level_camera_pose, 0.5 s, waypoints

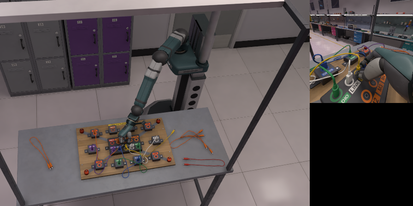R -5 1791 1110, 16 78 -60, -86 -19 -47, 0, tips 16 37 123, 18 58 125, 7 45 63. Base. Camera 1846, 8 77 63, 100 -10 0
R499948528516578440414481453000t500500500i500500500m500500500 B500500500

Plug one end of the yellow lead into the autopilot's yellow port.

R499950527516579441414482452000t501515495i501483494m500500501
